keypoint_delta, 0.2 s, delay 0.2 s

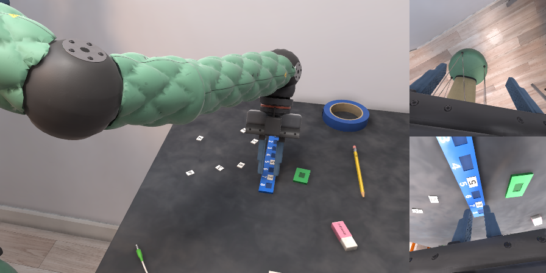R 125 601 704, -10 87 -48, 98 0 -22, 22. L -473 326 969, -1 100 0, 59 0 -81, 110. Camera 1390, -1 59 81, 100 2 0

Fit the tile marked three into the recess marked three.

R421490517560501483559499522 L499500500
